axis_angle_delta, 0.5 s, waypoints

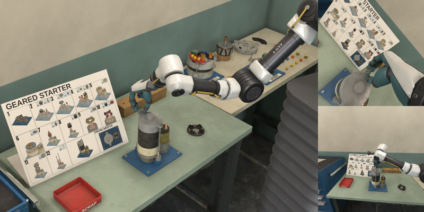R 551 -400 206, -1 0 -100, 49 -87 -1, 15, tips 15 32 124, 24 62 125, 7 62 125, -10 40 64, -22 40 56. Base. Camera 1197 760 1107, -44 -71 -56, -86 50 5

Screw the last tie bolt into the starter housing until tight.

position: 0.0 -0.2 0.0; rotation: 0.00 0.00 1.00 61.9; thumb: 0.0 0.0 0.0; index: 0.0 0.0 0.0; middle: 0.0 0.0 0.0; ring: 0.0 0.0 0.2; little: 0.1 0.0 0.3
base: 0.0 0.0 0.0
